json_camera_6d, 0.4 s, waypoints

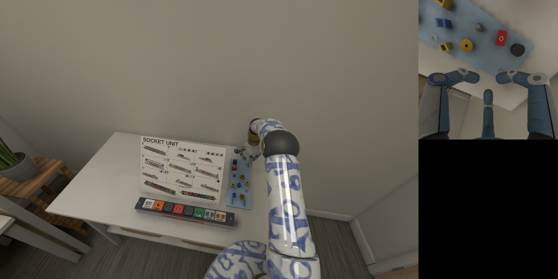R 220 125 937, -1 74 67, 18 -66 73, 31, tips 0 -25 133, 20 12 133, -20 11 133. Base. Camera 812, 0 -73 -69
{"arm": {"position": [0.220, 0.125, 0.937], "rotation": [-0.984, -0.123, 0.127, 0.176, -0.657, 0.733], "gripper": 0.031, "thumb": [0.000, -0.025, 0.133], "index": [0.020, 0.012, 0.133], "middle": [-0.020, 0.011, 0.133]}, "base": [0.000, 0.000, 0.000]}

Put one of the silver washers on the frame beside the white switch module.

{"arm": {"position": [0.226, 0.132, 0.990], "rotation": [-0.983, -0.125, 0.136, 0.184, -0.669, 0.720], "gripper": 0.021, "thumb": [0.000, -0.022, 0.131], "index": [0.015, 0.009, 0.130], "middle": [-0.016, 0.009, 0.131]}, "base": [0.000, 0.000, 0.000]}
